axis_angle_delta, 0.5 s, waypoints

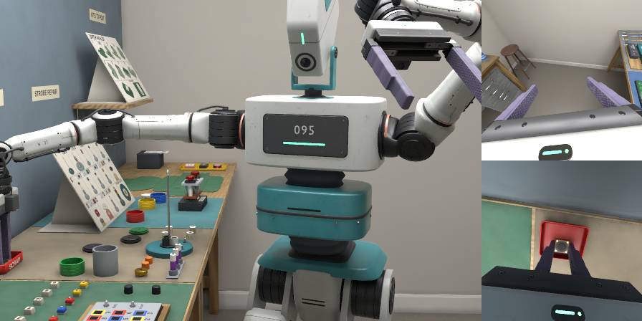R 406 -677 22, 0 0 -100, -95 -32 0, 33. L 556 323 435, 62 50 -60, 63 -78 0, 128. Base. Camera 1459 357 476, -92 -36 -15, -37 93 0

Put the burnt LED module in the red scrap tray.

right position: 0.0 0.0 0.1; rotation: -0.40 0.91 0.13 0.1; gripper: 4.3
left position: 0.0 0.0 0.0
base: 0.0 0.0 0.0
